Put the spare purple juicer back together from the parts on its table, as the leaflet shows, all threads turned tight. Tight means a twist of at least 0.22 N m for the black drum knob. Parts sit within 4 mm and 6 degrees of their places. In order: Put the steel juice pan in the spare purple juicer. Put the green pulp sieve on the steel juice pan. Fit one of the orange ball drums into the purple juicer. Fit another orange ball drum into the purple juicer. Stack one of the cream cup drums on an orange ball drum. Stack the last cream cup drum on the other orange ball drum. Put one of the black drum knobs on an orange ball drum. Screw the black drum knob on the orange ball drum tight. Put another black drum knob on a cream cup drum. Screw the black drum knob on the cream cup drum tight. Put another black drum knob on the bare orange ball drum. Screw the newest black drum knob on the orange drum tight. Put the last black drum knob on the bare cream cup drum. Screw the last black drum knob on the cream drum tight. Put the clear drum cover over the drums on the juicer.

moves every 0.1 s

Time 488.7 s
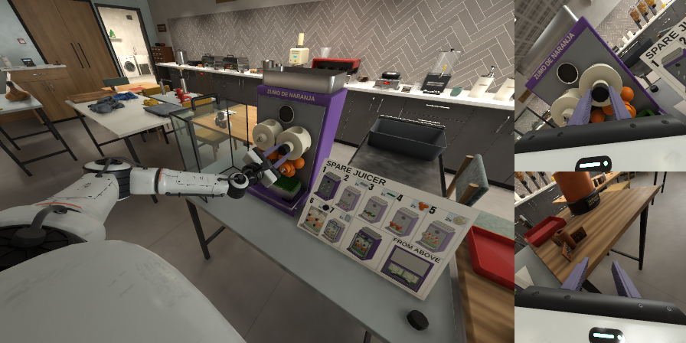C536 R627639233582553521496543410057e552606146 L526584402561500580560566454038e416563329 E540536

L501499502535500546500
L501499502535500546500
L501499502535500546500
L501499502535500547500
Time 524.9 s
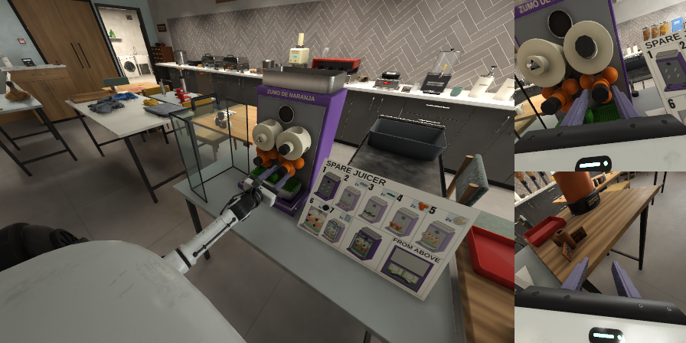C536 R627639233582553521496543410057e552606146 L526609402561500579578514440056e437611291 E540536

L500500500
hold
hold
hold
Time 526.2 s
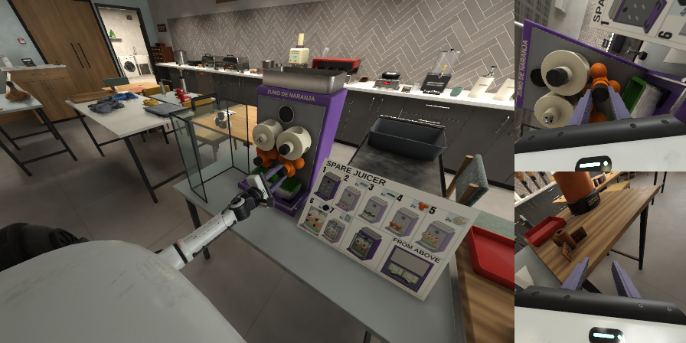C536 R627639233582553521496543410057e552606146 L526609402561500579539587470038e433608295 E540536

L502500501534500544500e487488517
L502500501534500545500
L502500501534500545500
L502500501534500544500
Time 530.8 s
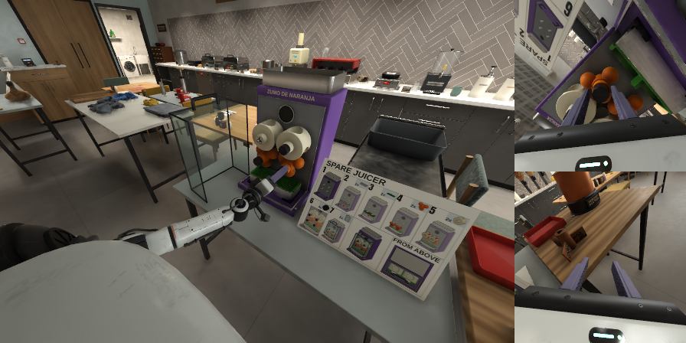C536 R627639233582553521496543410057e552606146 L526609402561500579462588530052e424600305 E540536

L500500500466499455500
L500500500466499455500
L500500500466500455500
L500500500466500455500
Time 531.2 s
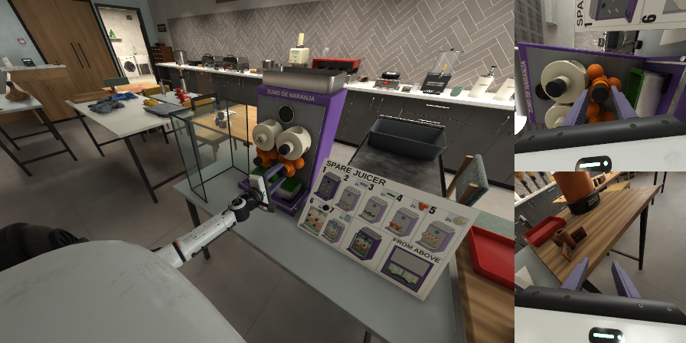C536 R627639233582553521496543410057e552606146 L526609402561500579520597485052e432608295 E540536

L500500500466500456500
L500500500466500456500
L500499500466500455500
L500500500466500455500
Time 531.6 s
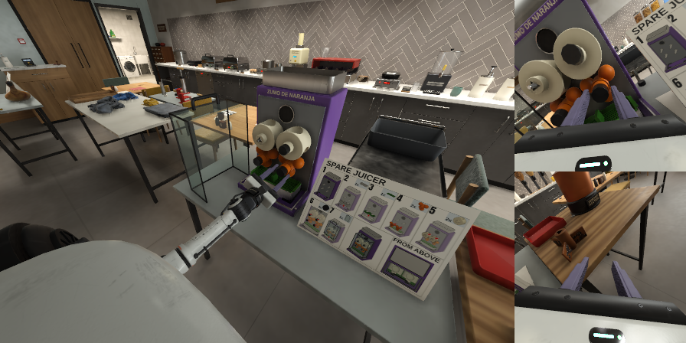C536 R627639233582553521496543410057e552606146 L526609402561499580575533443052e436611291 E540536

L500500500466500456500
L501501500466501456500
L500500500466500456500
L500500500465500455500
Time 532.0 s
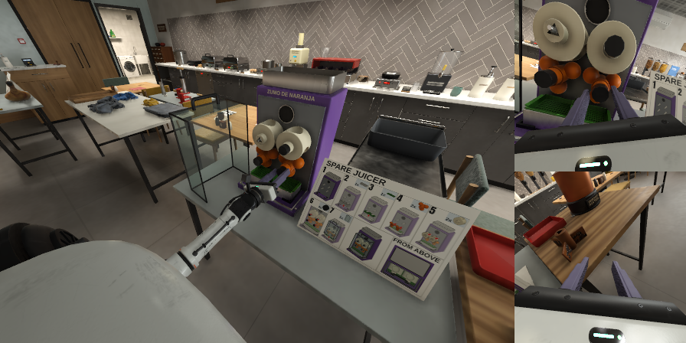C536 R627639233582553521496543410057e552606146 L526609402561500580569450447052e439612289 E540536

L501500500465500455500
L500500500466500456500
L500500500466500456500
L500500500466500455500
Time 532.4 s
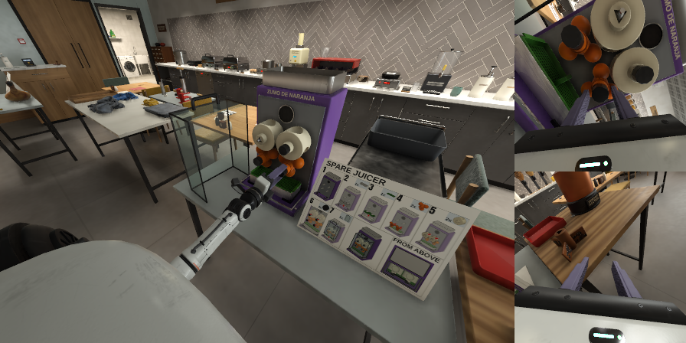C536 R627639233582553521496543410057e552606146 L526609402561500580514402489052e442613287 E540536

L500500500470500459500
L500500500482500476500
hold
hold
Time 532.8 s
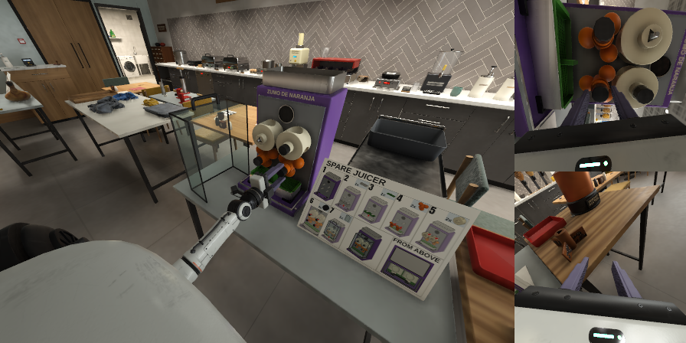C536 R627639233582553521496543410057e552606146 L526609402561500580484402512052e444614286 E540536

L500500500501500501478
hold
hold
hold
hold
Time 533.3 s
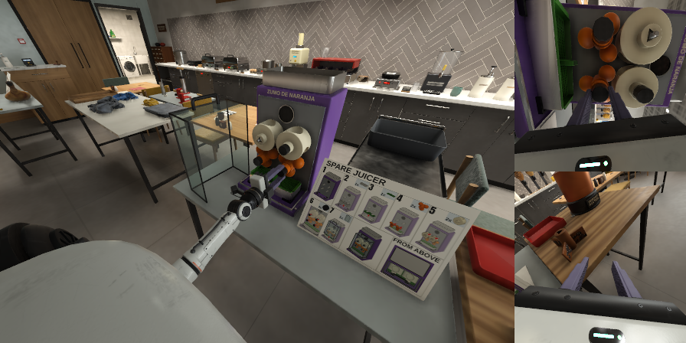C536 R627639233582553521496543410057e552606146 L526609402561500580485402511038e444614286 E540536

hold
hold
L500500500509500512500
L500500500523500530500
L500500500532500542500
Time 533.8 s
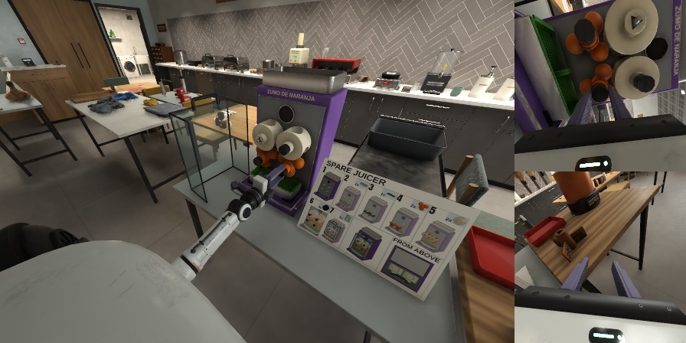C536 R627639233582553521496543410057e552606146 L526609402561500579514402489038e442613287 E540536

L500500500534500545500
L500500500534500545500
L500500500534500545500
L500500500534500545500
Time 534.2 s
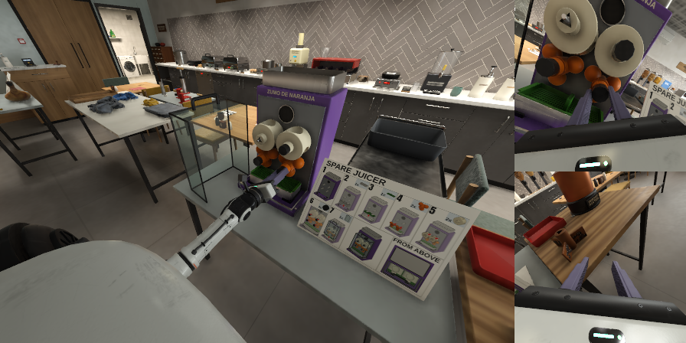C536 R627639233582553521496543410057e552606146 L526609402561500579569451447038e439612289 E540536

L500500500534500544500
L500500500534499544500
L500500500534499545500
L500500500534499545500
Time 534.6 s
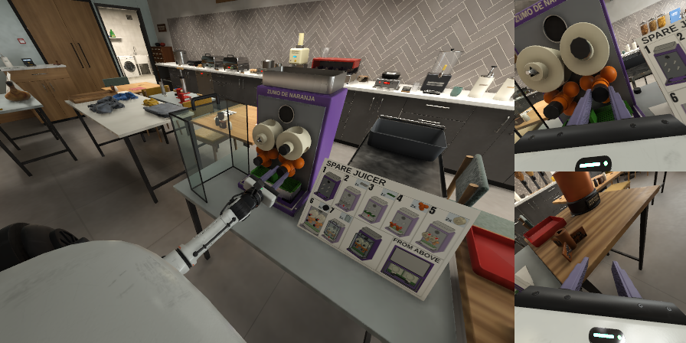C536 R627639233582553521496543410057e552606146 L526609402561500579577523441038e437611291 E540536

L500500500534499544500e492496507
L500500500534499545500
L500500500534499545500
L500500500534500544500
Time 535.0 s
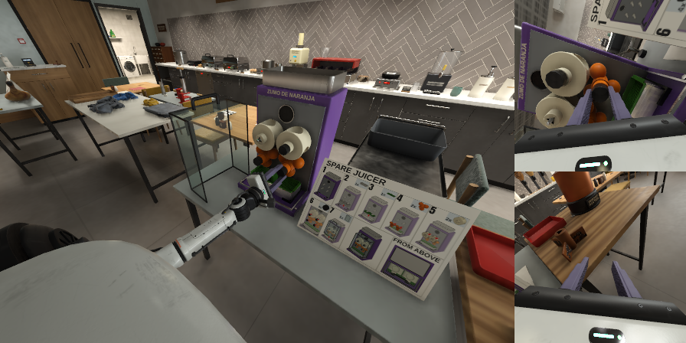C536 R627639233582553521496543410057e552606146 L526609402561500580528593478038e432608295 E540536

L501500500534500544500
L501500500535500545500
L501500500535501545500
L501500500534500545500
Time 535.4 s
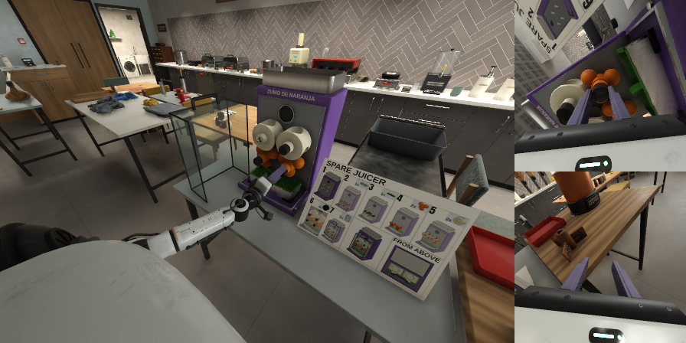C536 R627639233582553521496543410057e552606146 L526609402560500580462587530038e426602303 E540536

L501500500534500544500
L501500500534501545500
L501500500534500545500
L501500500534500545500
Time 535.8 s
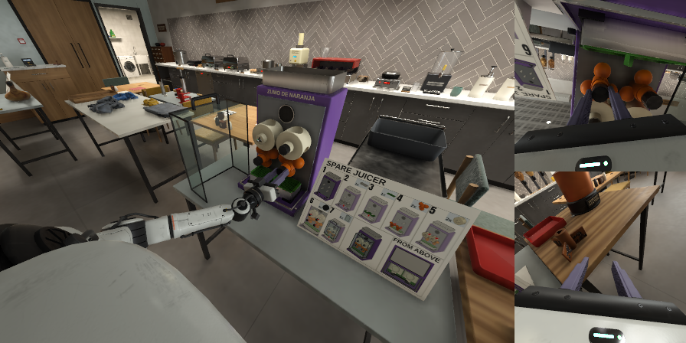C536 R627639233582553521496543410057e552606146 L526609402561499579422520560038e422593312 E540536

L500500500534500545500
L500501500534500545500
L500501500534500545500
L500500500534499545500
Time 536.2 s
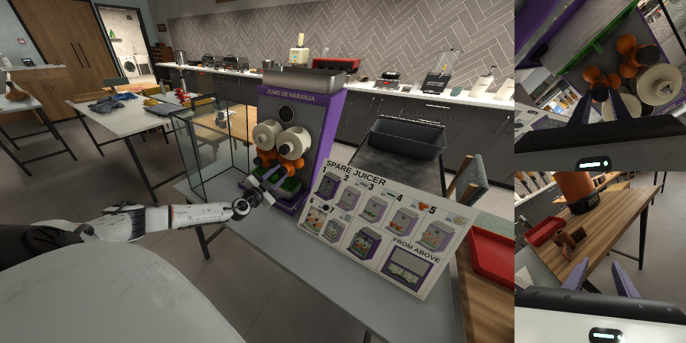C536 R627639233582553521496543410057e552606146 L526609402561499579437439548038e421586318 E540536

L500500500534499545500
L500500500534499545500
L500500500535500545500
L500500500535500545500
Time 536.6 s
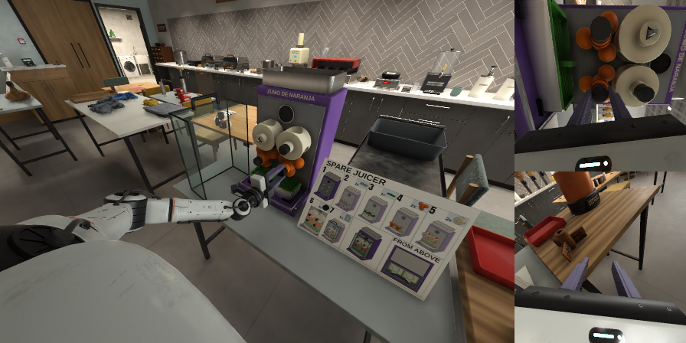C536 R627639233582553521496543410057e552606146 L526609402561500579496400503038e421581322 E540536

L500500500534500545500
L500500500525500533500
L500500500511500515500
L500500500503500504500
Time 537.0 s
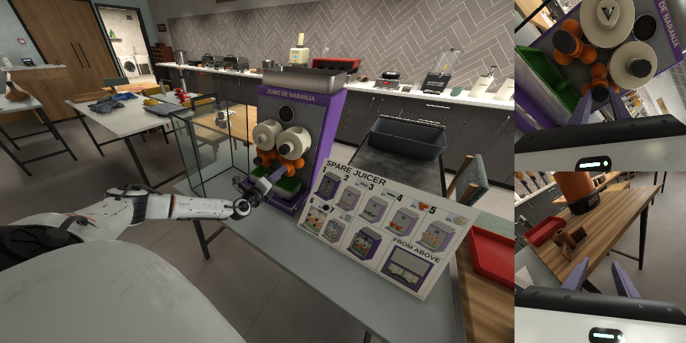C536 R627639233582553521496543410057e552606146 L526609402561500579533409474038e421579324 E540536

hold
L500500500500500500513
hold
hold
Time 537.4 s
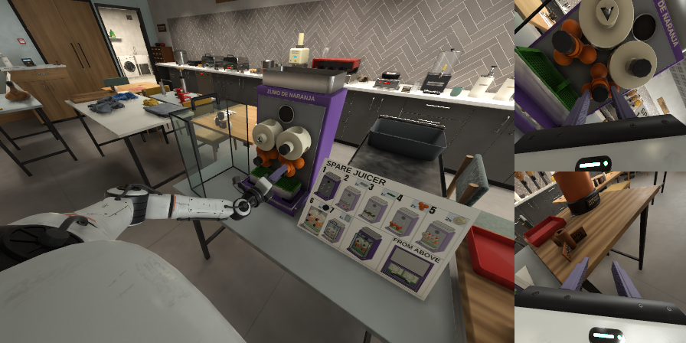C536 R627639233582553521496543410057e552606146 L526609402561500579534410474051e421579324 E540536

hold
hold
L500500500491500488500
L500500500476500470500
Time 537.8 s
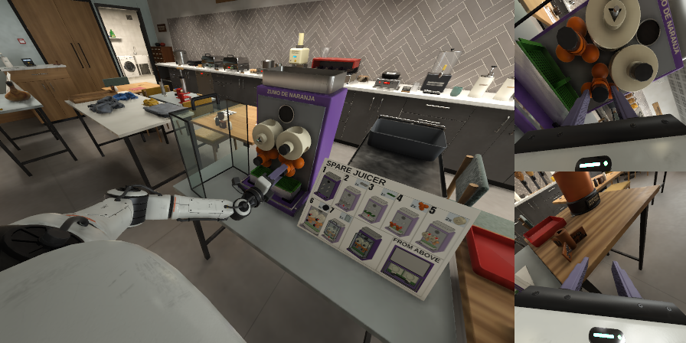C536 R627639233582553521496543410057e552606146 L526609402561500579521404484051e421579323 E540536

L500500500467500458500
L500500500466500455500
L500500500466500455500e500509493
L500500500465500455500
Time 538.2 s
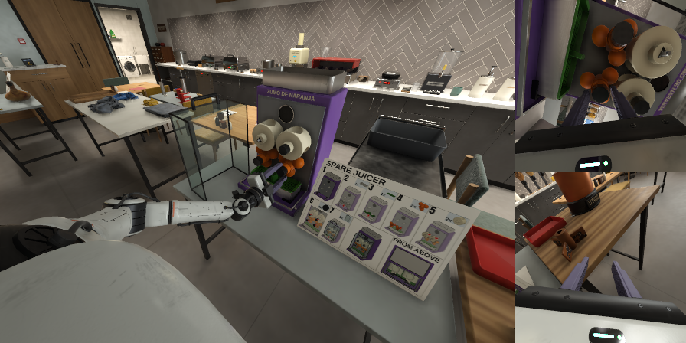C536 R627639233582553521496543410057e552606146 L526609403561500579464411528051e421583320 E540536

L500499500465500454500
L500500499465500454500
L500500500466500455500
L500500500466500455500
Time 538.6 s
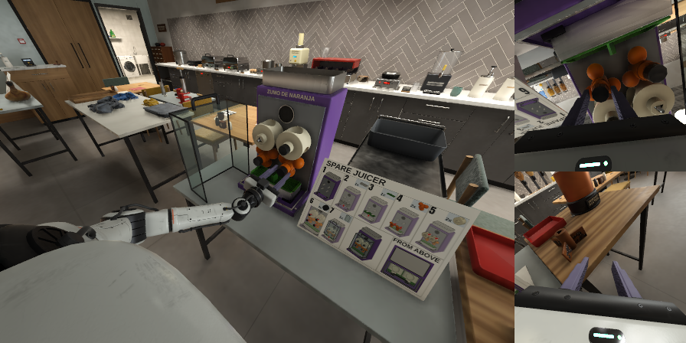C536 R627639233582553521496543410057e552606146 L526609402561500579421489561051e421589316 E540536

L500500500465500455500
L500500500465500455500
L500500500466500455500
L500501500466500455500
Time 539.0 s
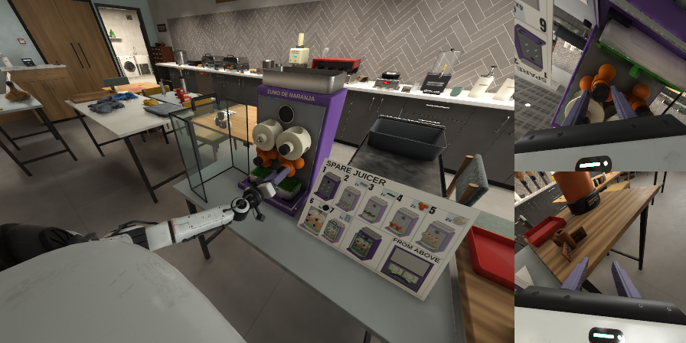C536 R627639233582553521496543410057e552606146 L526609402561500579442568545051e423597308 E540536

L500500500465500455500
L500500500465499455500
L500500500466499455500
L500500500466500455500
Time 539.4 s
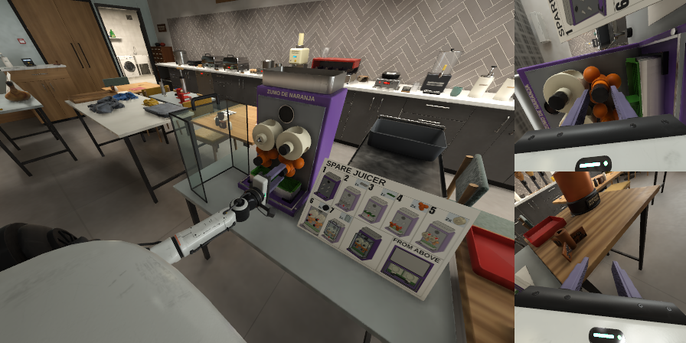C536 R627639233582553521496543410057e552606146 L526609403561500579504600497051e430605299 E540536

L500500500466500456500
L500500500466500456500
L500499500466500455500
L500500500466500455500
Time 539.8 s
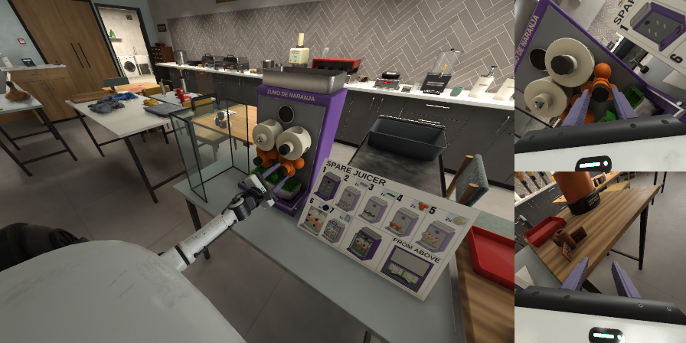C536 R627639233582553521496543410057e552606146 L526609403561500579558569456051e435610293 E540536

L500500500466500456500
L500500500466500456500
L500500500466500455500
L501500499466500455500
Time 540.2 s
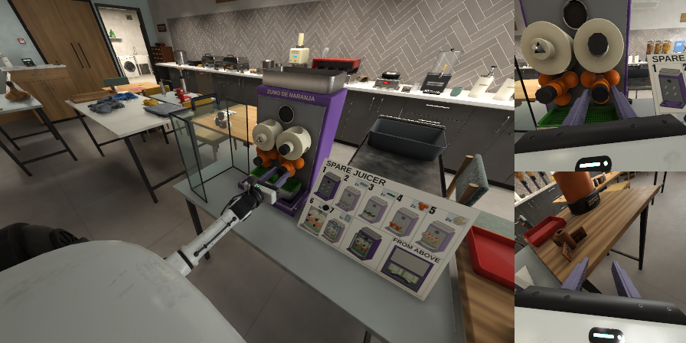C536 R627639233582553521496543410057e552606146 L526609402561499580579489440051e438611290 E540536

L500500500466500456500
L500500500466501456500
L500500500466501455500
L500500500465500455500
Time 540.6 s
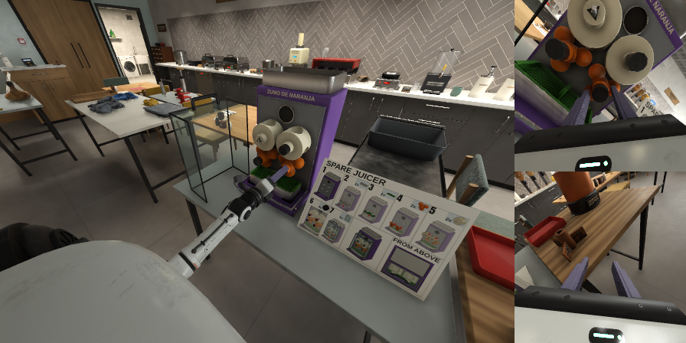C536 R627639233582553521496543410057e552606146 L526609402561500579537412471051e440612289 E540536

L501500500465500456500
L501499500466500456500
L500500500475500467500
L500500500490500485500
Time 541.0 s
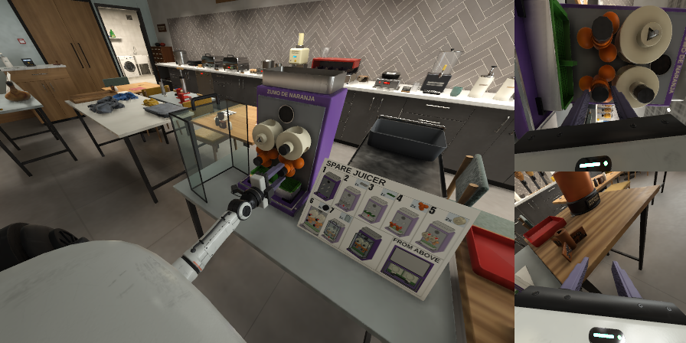C536 R627639233582553521496543410057e552606146 L526609403561500579484402512051e444613286 E540536

L500500500498500497500
hold
hold
L500500500501500501478
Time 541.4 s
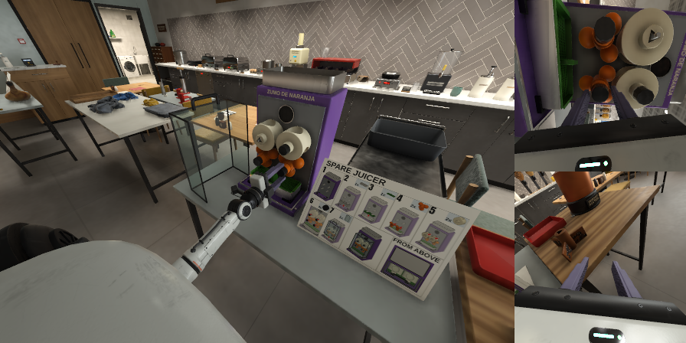C536 R627639233582553521496543410057e552606146 L526609403561500579483402513051e444613286 E540536

hold
hold
hold
hold
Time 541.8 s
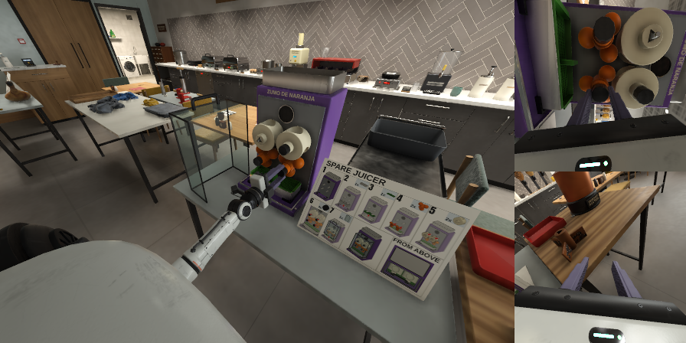C536 R627639233582553521496543410057e552606146 L526609403561500579484402512039e443613287 E540536

L500500500509500512500
L500500500523500530500
L500500500532500542500
L500500500535500545500
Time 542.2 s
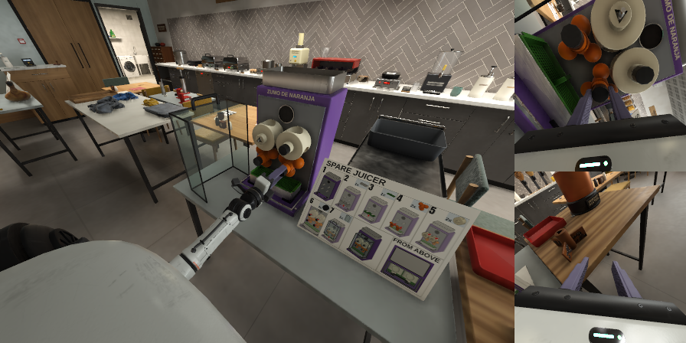C536 R627639233582553521496543410057e552606146 L526609403561500579522404483039e441613288 E540536

L500500500535500546500
L500500500535500545500
L500500500534500545500
L500500500534500545500
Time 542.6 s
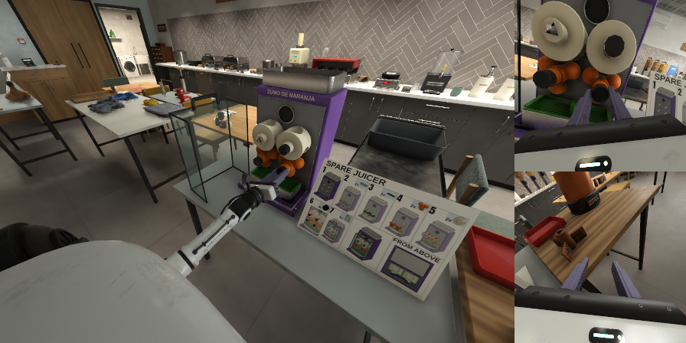C536 R627639233582553521496543410057e552606146 L526609403561500579575470442039e439612290 E540536

L500500500535500545500
L500500500535499545500
L500500500535499545500e493496506
L500500500535499545500
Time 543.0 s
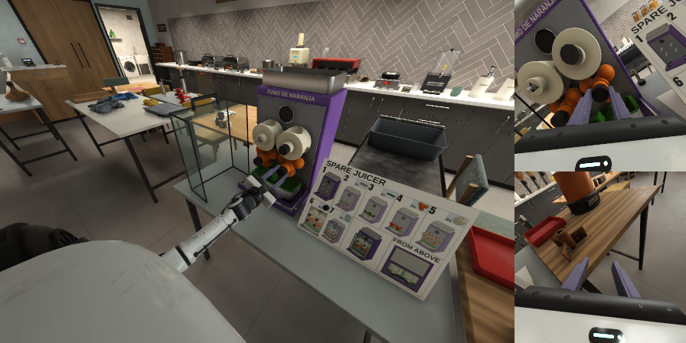C536 R627639233582553521496543410057e552606146 L526609403561500579567554449039e436610293 E540536

L500500500534499545500
L500500500535499545500
L500500500535500545500
L500500500535500545500
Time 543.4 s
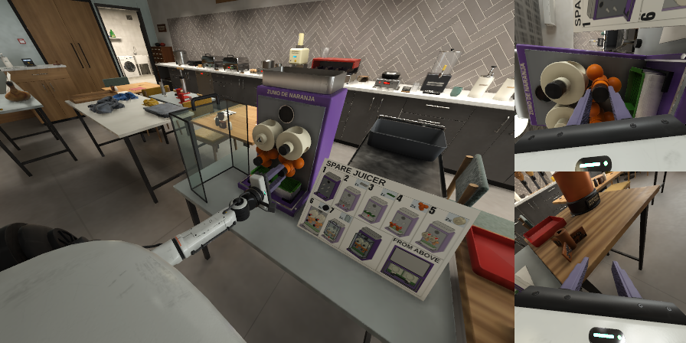C536 R627639233582553521496543410057e552606146 L526609403561500579510599493039e431606298 E540536

L500500500534500544500
L501500500534500544500
L501500500535500545500
L501500500535500545500
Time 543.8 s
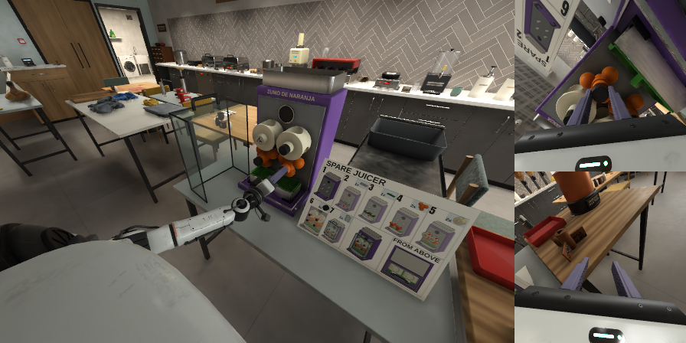C536 R627639233582553521496543410057e552606146 L526609403561500580446573541039e425599306 E540536

L500500500534500545500
L500500500534500545500
L500500500534500546500
L500500500534500546500
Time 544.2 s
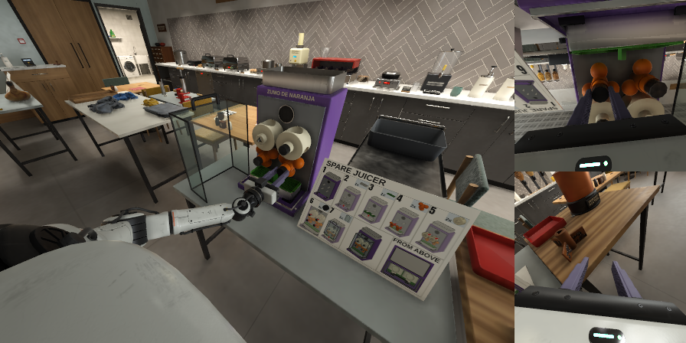C536 R627639233582553521496543410057e552606146 L526609403561500579421496561039e422591314 E540536

L500500500534500545500
L500500500535500545500
L500500500535500546500
L500500500535500546500
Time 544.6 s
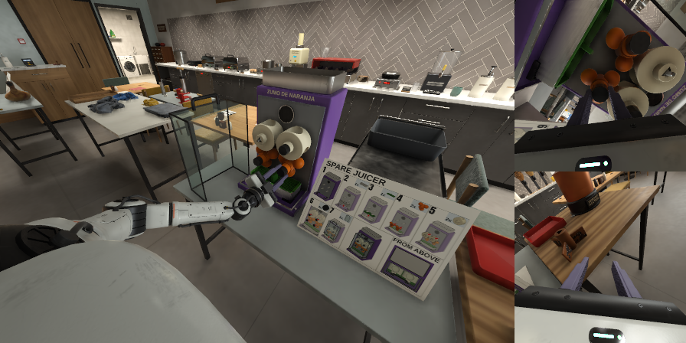C536 R627639233582553521496543410057e552606146 L526609403561500579452421537039e421585319 E540536

L500500500535500546500
L500500500535499545500
L500500500526499533500
L500500500511500515500
